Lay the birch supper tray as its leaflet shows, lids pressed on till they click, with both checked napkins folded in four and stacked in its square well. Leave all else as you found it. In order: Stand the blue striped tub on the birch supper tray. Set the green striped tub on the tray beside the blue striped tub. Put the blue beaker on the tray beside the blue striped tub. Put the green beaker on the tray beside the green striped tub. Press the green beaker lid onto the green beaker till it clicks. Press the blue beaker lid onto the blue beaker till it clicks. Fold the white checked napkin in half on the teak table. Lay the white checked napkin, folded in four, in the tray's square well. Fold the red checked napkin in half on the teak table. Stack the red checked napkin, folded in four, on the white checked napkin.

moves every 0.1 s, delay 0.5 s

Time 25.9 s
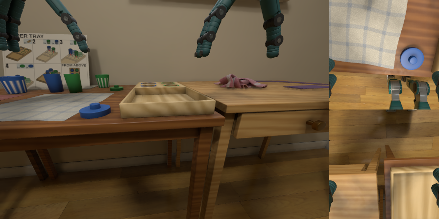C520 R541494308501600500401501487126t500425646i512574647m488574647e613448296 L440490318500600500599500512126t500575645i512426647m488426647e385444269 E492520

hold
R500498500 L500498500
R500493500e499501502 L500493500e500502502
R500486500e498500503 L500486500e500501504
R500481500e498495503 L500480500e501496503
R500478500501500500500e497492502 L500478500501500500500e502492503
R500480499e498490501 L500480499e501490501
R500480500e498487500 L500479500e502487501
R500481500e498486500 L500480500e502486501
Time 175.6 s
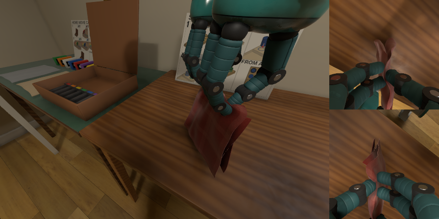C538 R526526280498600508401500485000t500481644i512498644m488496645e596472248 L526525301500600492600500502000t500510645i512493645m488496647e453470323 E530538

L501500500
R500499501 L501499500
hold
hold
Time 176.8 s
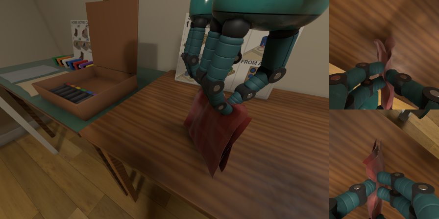C538 R526525280498600508401500483000t500481644i512498644m488496645e596471248 L525525301500600491600500503000t500510645i512493645m488496647e452470323 E530538

E423500
hold
hold
hold
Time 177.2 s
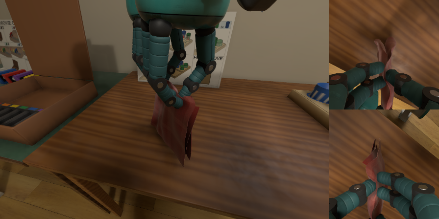C538 R505525285496600507414500450000t500481644i512498644m488496645e582471279 L497525304503600492593500538000t500510645i512493645m488496647e421470298 E509538

hold
hold
hold
hold
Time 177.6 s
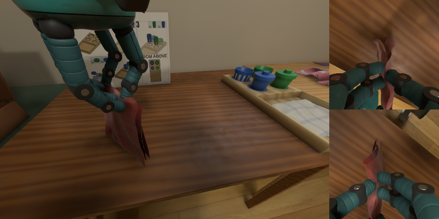C538 R486525282494600505434500425000t500481644i512498644m488496645e561471301 L473525298506600493576500565000t500510645i512493645m488496647e402470268 E491538

B500499499
B502496495
B504491489
B506486483
B507481478
B509477473
B510473468
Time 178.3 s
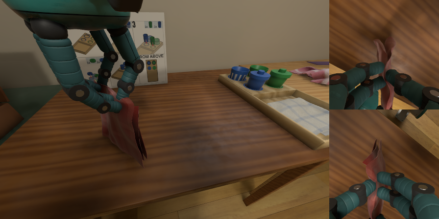C538 R486525282494600505435500424000t500481644i512498644m488496645e560471302 L472525297506600493575500566000t500510645i512493645m488496647e402470267 E490538

B512470464
B513468461
B513466459
B513464457
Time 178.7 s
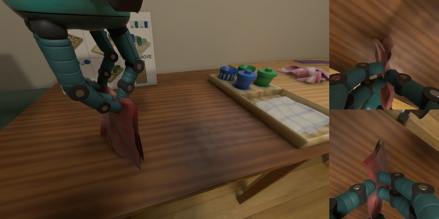C538 R486525282494600505435500424000t500481644i512498644m488496645e558471301 L472525297506600493575500566000t500510645i512493645m488496647e400470265 E490538

B514463455
B514463455
B514463456
B514464457
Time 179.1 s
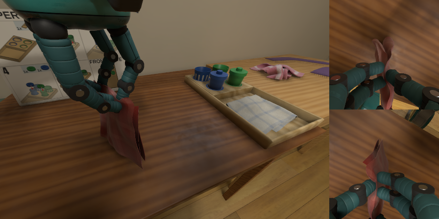C538 R486525282494600505435500424000t500481644i512498644m488496645e557471301 L472525297506600493575500566000t500510645i512493645m488496647e399470264 E490538

B513466459
B512469463
B511472466
B509475470
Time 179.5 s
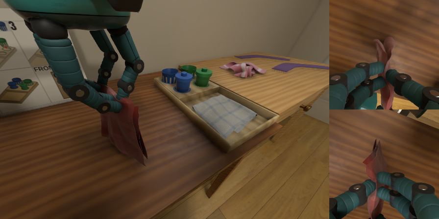C538 R486525282494600505435499424000t500481644i512498644m488496645e557471301 L472525297506600493575500566000t500510645i512493645m488496647e399470264 E490538

B508479475
B507484480
B505489486
B503494492
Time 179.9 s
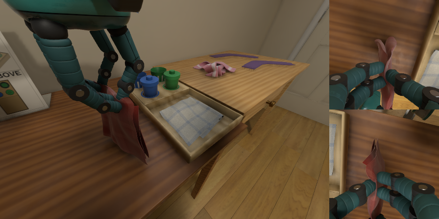C538 R486525282493600505435499424000t500481644i512498644m488496645e557471301 L472525297505600493575500566000t500510645i512493645m488496647e400470265 E490538

hold
hold
hold
hold
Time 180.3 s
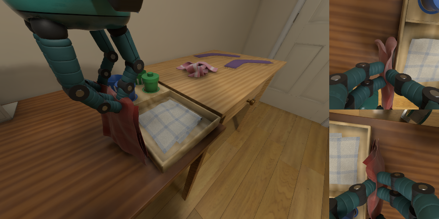C538 R486525282493600505435499424000t500481644i512498644m488496645e559471301 L472525297505600493575500566000t500510645i512493645m488496647e401470266 E490538

hold
hold
hold
hold
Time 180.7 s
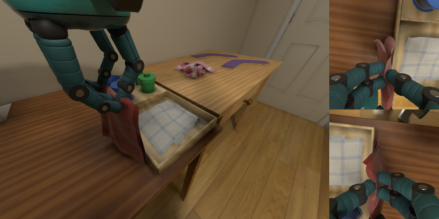C538 R486525282494600505435500424000t500481644i512498644m488496645e560471302 L472525297506600493575500566000t500510645i512493645m488496647e402470267 E490538

hold
hold
hold
hold
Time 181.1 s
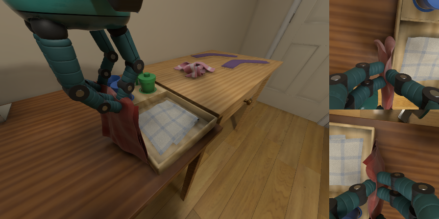C538 R486525282494600505435500424000t500481644i512498644m488496645e560471301 L472525297506600493575500566000t500510645i512493645m488496647e402470267 E490538

hold
hold
hold
hold
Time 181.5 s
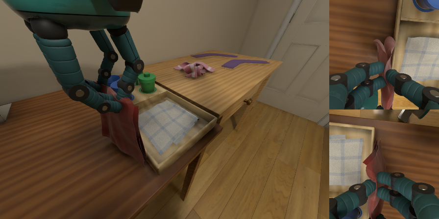C538 R486525282494600505435500424000t500481644i512498644m488496645e560471301 L472525297506600493575500566000t500510645i512493645m488496647e402470267 E490538

hold
hold
hold
hold
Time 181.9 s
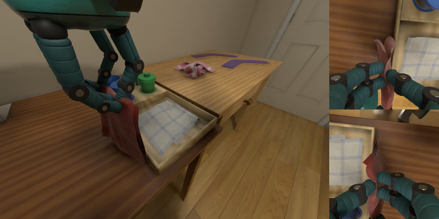C538 R486525282494600505435500424000t500481644i512498644m488496645e560471301 L472525297506600493575500566000t500510645i512493645m488496647e402470267 E490538

hold
hold
hold
R507503508 L507503508
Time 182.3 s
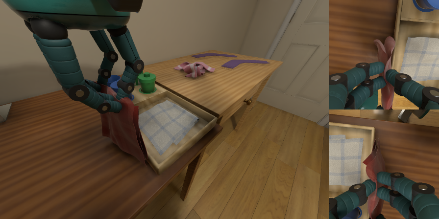C538 R486525282494600505435500424000t500481644i512498644m488496645e560471301 L472525297506600493575500566000t500510645i512493645m488496647e402470267 E490538

R515507516 L515507516
R522510522 L522509523
R525511526500501500500 L525510526501501500500
R526513527 L526513527
R526515526 L526516526
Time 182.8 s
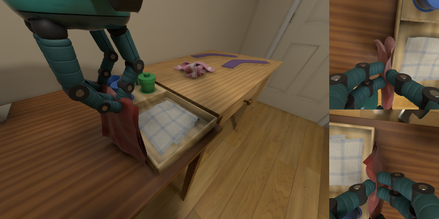C538 R486526282494600505435500424000t500481644i512498644m488496645e560471301 L472525298506600493575500566000t500510645i512493645m488496647e402470267 E490538

R525519524501500500500 L525519524
R524522522 L524522522
R522525520 L522525520
R521527520 L521526519
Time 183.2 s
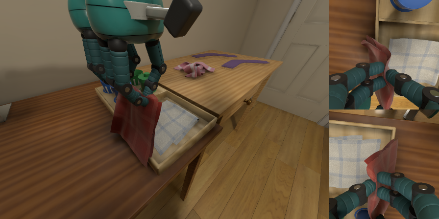C538 R496530292494600505434499425000t500481644i512498644m488496645e571473301 L482529308506600493576500565000t500510645i512493645m488496647e412472273 E490538

R520526519 L520526518501500500500
R519524516 L519525516
R516521514 L516521514
R513519512 L513518512
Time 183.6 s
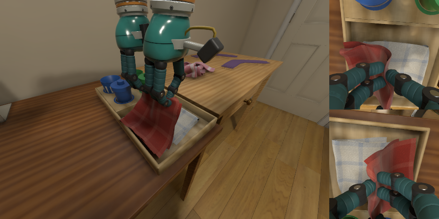C538 R507539302494600505434500425000t500481644i512498644m488496645e583476299 L493538318506600493576500565000t500510645i512492645m488496647e427476278 E490538

R511516510 L511516510
R510514508 L510514508
R506508505 L506508505
hold
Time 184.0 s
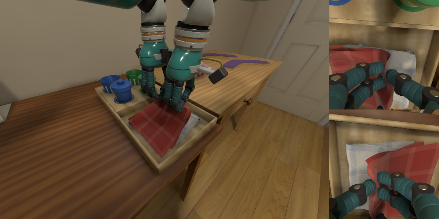C538 R515550309494600505434500425000t500481644i512498644m488496645e591481296 L502549325506600493576500565000t500510645i512492645m488496647e441482280 E490538

hold
hold
hold
hold
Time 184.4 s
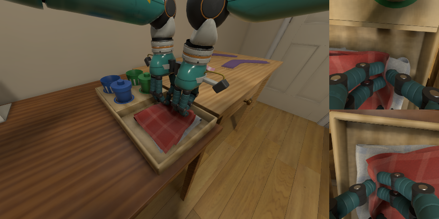C538 R520557313494600505434500425000t500481644i512498644m488496645e595484294 L506556329506600493576500565000t500510645i512492645m488496647e452485279 E490538

R500500500
Rt500507498i500497498m500497498 Lt500491496i500504499m500507496
Rt500504500i500507501m500508501 Lt500499498i500497500m500498498
Rt500501501i500517502m500519502 Lt500507500i500491502m500488500
Rt500499502i500519502m500519502 Lt500509501i500490502m500486501
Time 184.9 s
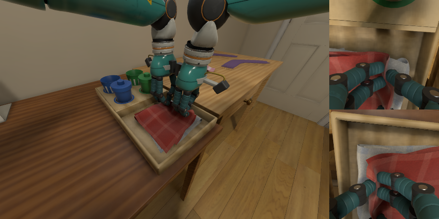C538 R520557314494600505434500425000t500481644i512498644m488496645e595484294 L507556330506600494576500565000t500510645i512492645m488496647e453485279 E490538

Rm500516501 Lt500509501i500491501m500487501
Li500496501m500493501
Rm500504500 Lt500502500i500498500m500498500
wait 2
R507500506 L507500507
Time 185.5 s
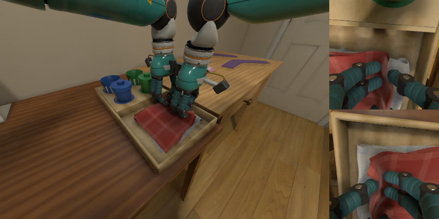C538 R520557314494600505434500425012t500482645i512511646m488510646e595484294 L506556330506600494576500565011t500515645i512486646m488488646e453485279 E490538

R513497511 L513498512
R510486508 L511485508
R503472502t500496499i500503500m500504500 L502472501t500504500i500495500m500495500
R499462496t500488499i500512500m500512500e503477503 L490462492t500513500i500487500m500487500
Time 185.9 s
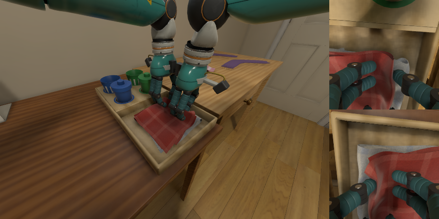C538 R520557314494600505434500425021t500481646i512519647m488519646e595484294 L506556330506600494576500565021t500520645i512481647m488482647e453485279 E490538

R500461492499499499500t500486500i500514500m500514500 L481461483t500513500i500486500m500486500
R504467489 L472468475501500501500i500490500
R507475487499498499500 L465476468
R508480486499498498500t500498500 L462481464500501501500
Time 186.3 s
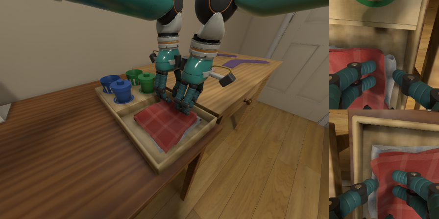C538 R524553317494600505434500425021t500480646i512519647m488519646e597482293 L510551333506600494576500565022t500520645i512481647m488482647e460483279 E490538

R507481486499498498500 L461481464500501501500
R507481485499498498500 L462482464500500501500
R508481486498498498500 L462482464500500501500
R508481486498498499500 L462481464500500501500
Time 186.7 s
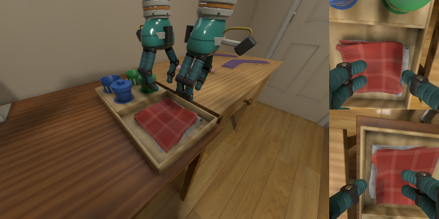C538 R525537313494600505435500424048t500467646i512532647m488532647e600473293 L501536325505600496576499565048t500533645i512468647m488468647e442476281 E490538

R508480486499498499500 L461481464500500501500
R508481486499498499500 L462482464500500501500
R508481486499498498500 L462482465500500501500
R508481486499498498500 L462482465500501501500
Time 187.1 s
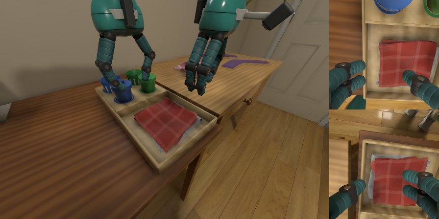C538 R528528306497600503438501422050t500466646i512533647m488533647e603468292 L484528309503600498576499565049t500534645i512467647m488467647e419472276 E490538

R507482487498498499500 L464483467500501502500
R505486489498498499500 L472486474
R504490493 L480490481
R503494497 L489495490
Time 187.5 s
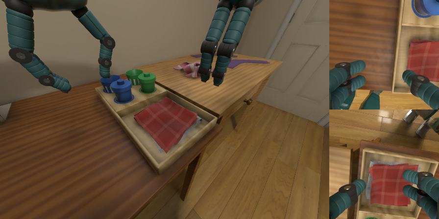C538 R532520300498600502440500420050t500466646i512533647m488533647e606463290 L467520294502600500576499565050t500534645i512467647m488467647e400467266 E490538

R501498499
hold
hold
hold
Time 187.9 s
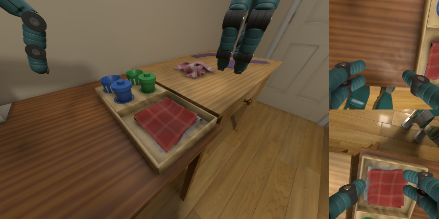C538 R535513295500600500442500418050t500466646i512533647m488533647e609458289 L453513281500600501577499564050t500534645i512467647m488467647e386461252 E490538

hold
hold
hold
hold
